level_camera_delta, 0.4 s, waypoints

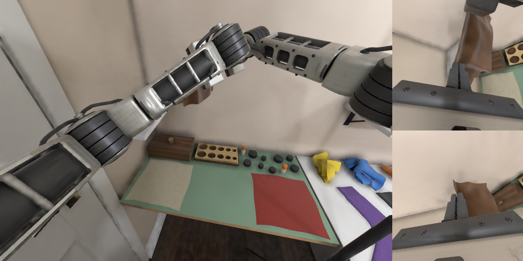R 78 120 628, -35 43 83, 42 87 -27, 2. L -11 120 494, -35 43 83, 42 86 -27, 2. Base. Head 0 34. Camera 616, 0 56 83, 100 0 0

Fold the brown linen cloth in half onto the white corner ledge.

R500500500500500500498 L500500500500500500498 B500500500 E501500
